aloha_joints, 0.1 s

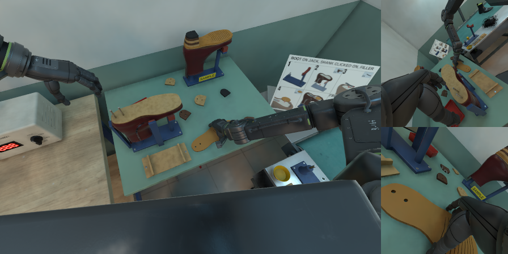R joints 70 46 -124 108 4 -41 93, 436 -152 8, 2 0 -100, 92 39 2, 62, tips 12 -11 103, 13 89 104, 5 37 62, -8 34 56, -18 32 50. L joints -36 104 40 120 125 -57 -42, 409 250 345, 0 0 -100, -30 95 0, 66, tips 13 0 105, 18 -79 105, 3 -79 105, -10 -79 102, -23 -80 90. Torso joints 859. Base. Head -5 61. Camera 118 -5 662, 49 -5 -87, -10 -100 0
[-0.629, 1.823, 0.698, 2.088, 2.186, -1.003, -0.732, 0.82, 0.013, 0.000, 0.105, 0.018, -0.079, 0.105, 0.003, -0.079, 0.105, -0.010, -0.079, 0.102, -0.023, -0.080, 0.090, 1.222, 0.804, -2.156, 1.891, 0.067, -0.721, 1.620, 0.76, 0.012, -0.011, 0.103, 0.013, 0.089, 0.104, 0.005, 0.037, 0.062, -0.008, 0.034, 0.056, -0.018, 0.032, 0.050, 0.859, 0.000, 0.000, 0.000, -0.095, 1.060]

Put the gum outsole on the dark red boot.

[-0.629, 1.824, 0.699, 2.086, 2.187, -1.002, -0.733, 0.82, 0.013, 0.000, 0.105, 0.018, -0.079, 0.105, 0.003, -0.079, 0.105, -0.010, -0.079, 0.102, -0.023, -0.080, 0.090, 1.232, 0.804, -2.168, 1.897, 0.056, -0.723, 1.635, 0.58, 0.013, 0.000, 0.105, 0.013, 0.079, 0.105, 0.005, 0.037, 0.062, -0.008, 0.034, 0.056, -0.018, 0.032, 0.051, 0.859, 0.000, 0.000, 0.000, -0.095, 1.060]
